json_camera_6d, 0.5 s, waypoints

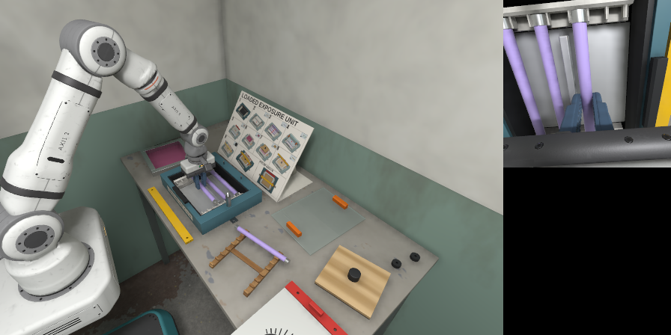R -188 62 1029, -3 76 65, -79 38 -48, 15. Base. Camera 735, -1 -79 -61
{"arm": {"position": [-0.188, 0.062, 1.029], "rotation": [0.609, 0.528, -0.591, -0.792, 0.378, -0.479], "gripper": 0.015}, "base": [0.000, 0.000, 0.000]}

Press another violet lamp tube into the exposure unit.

{"arm": {"position": [-0.187, 0.081, 1.040], "rotation": [0.614, 0.501, -0.610, -0.790, 0.382, -0.480], "gripper": 0.000}, "base": [0.000, 0.000, 0.000]}
